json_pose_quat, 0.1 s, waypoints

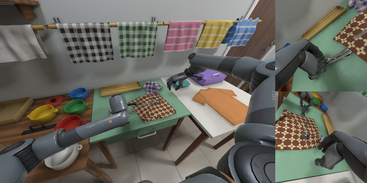R 585 -452 879, 2 6 -100, 48 87 7, 30, tips 16 24 124, 26 70 125, 6 70 124, -13 40 67. L 537 -36 818, 1 0 -100, -100 -8 -1, 19, tips 17 -29 124, 25 -64 125, 6 -65 124, -13 -40 67. Base. Head -17 40. Camera 131 -25 1319, 73 -23 -64, -30 -95 0
{"right": {"position": [0.585, -0.452, 0.879], "rotation": [0.003, 0.250, 0.968, 0.033], "gripper": 0.030, "thumb": [0.016, 0.024, 0.124], "index": [0.026, 0.070, 0.125], "middle": [0.006, 0.070, 0.124], "ring": [-0.013, 0.040, 0.067]}, "left": {"position": [0.537, -0.036, 0.818], "rotation": [0.005, -0.735, 0.678, -0.004], "gripper": 0.019, "thumb": [0.017, -0.029, 0.124], "index": [0.025, -0.064, 0.125], "middle": [0.006, -0.065, 0.124], "ring": [-0.013, -0.040, 0.067]}, "base": [0.000, 0.000, 0.000], "head": [-0.302, 0.699]}

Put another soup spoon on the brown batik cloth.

{"right": {"rotation": [0.001, 0.253, 0.967, 0.033], "thumb": [0.017, 0.024, 0.124]}, "left": {"position": [0.538, -0.035, 0.809], "rotation": [0.003, -0.732, 0.681, -0.001]}, "head": [-0.306, 0.699]}
